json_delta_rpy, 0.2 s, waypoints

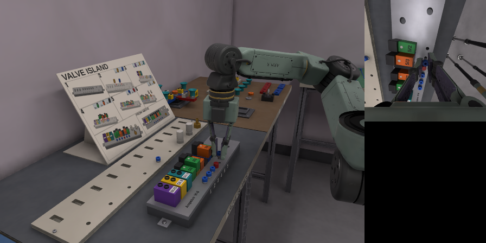R 547 -88 72, 0 0 -100, -98 -17 0, 11. Base. Camera 333 535 425, 43 -82 -38, -89 -46 -2

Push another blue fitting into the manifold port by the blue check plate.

{"arm": {"position": {"x": 0.0, "y": -0.1, "z": -6.8}, "rotation": {"roll": 0.1, "pitch": -0.1, "yaw": 0.0}, "grip": 0.00}}
